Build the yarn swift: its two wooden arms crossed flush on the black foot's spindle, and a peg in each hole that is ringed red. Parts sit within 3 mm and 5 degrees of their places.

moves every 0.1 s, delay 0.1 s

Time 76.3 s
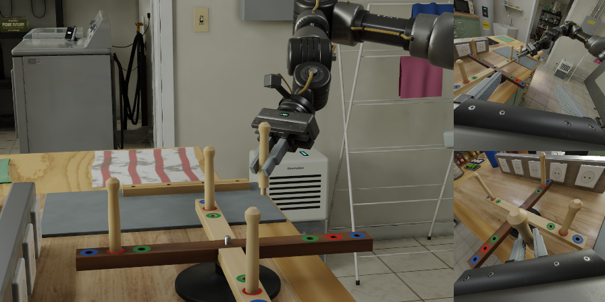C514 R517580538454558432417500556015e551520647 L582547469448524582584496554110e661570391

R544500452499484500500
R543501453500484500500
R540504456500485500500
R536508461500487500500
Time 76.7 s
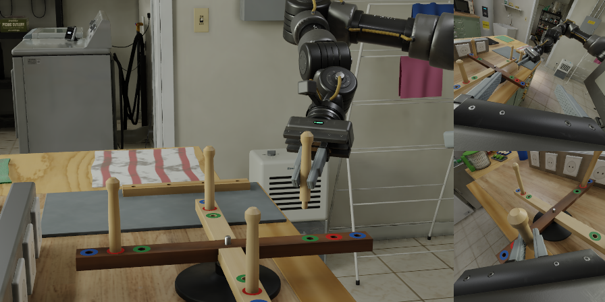C514 R533580519469557424407500538015e544520633 L582547469448524582584496554110e660570391

R526513472500491500500e491509473
R515516484500495500500e494512482
R506512494e497510492
R502507499e499508499
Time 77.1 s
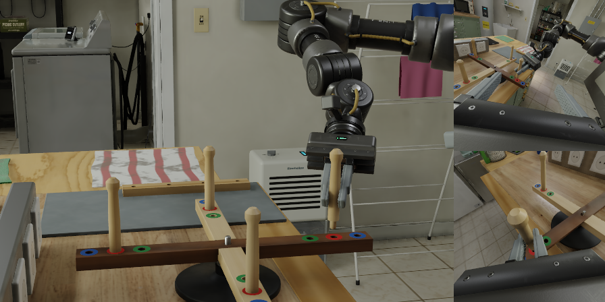C514 R543586509478558421404500527015e540523622 L582547469448524582584496554110e661570391

Re500502501
R500501500
R500500500500499500500
hold
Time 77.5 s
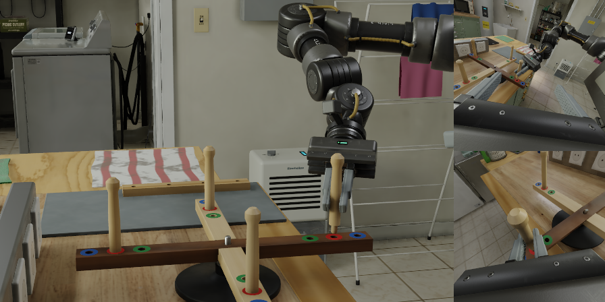C514 R543587509478557421404500527015e540525622 L582547469448524582584496554110e661570391

hold
hold
hold
R500502500
R500504500
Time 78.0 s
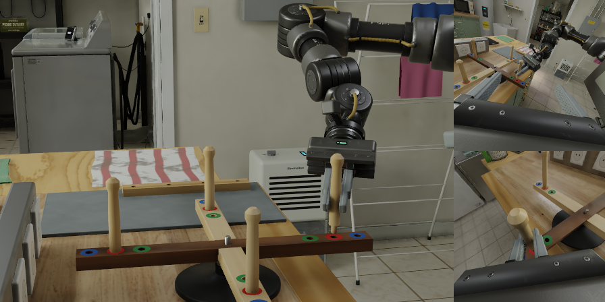C514 R543587509478557421404500526015e540525622 L582547469448524582584496554110e661570391

R500506500
R500506500
R500507500
R501507500
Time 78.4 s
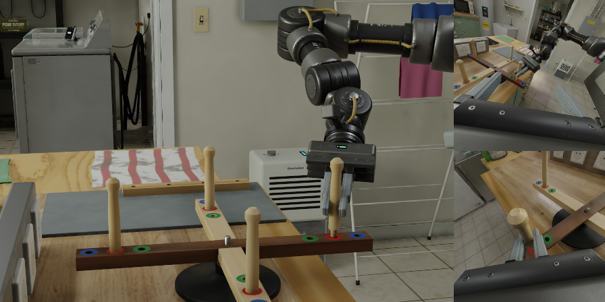C514 R543589509478557421404500526015e540527622 L582547469448524582584496554110e661570391

R500508500
R500508500
hold
hold
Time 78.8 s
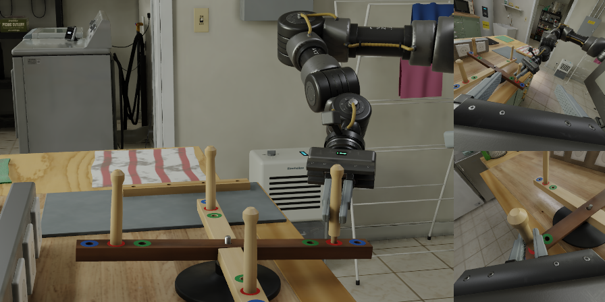C514 R543591509478557421404500526015e540529622 L582547469448524582584496554110e661570391

hold
hold
hold
hold
